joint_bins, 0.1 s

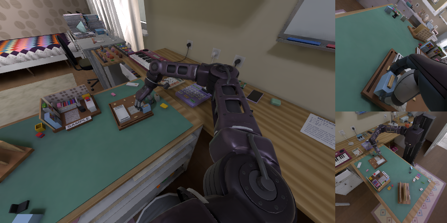R joints 95 56 -100 82 127 -68 -67, 511 -223 62, 0 0 -100, 9 100 0, 38, tips 12 13 104, 20 64 105, 6 65 105, -9 36 47, -18 35 43. Torso joints 530. Base. Head -38 46. Camera 116 -59 462, 54 -42 -72, -62 -79 0

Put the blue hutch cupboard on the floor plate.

127 130 129 130 128 131 128 75 128 128 128 128 128 128 128 128 128 128 128 128 128 128 128 128 128 128 128 128 128
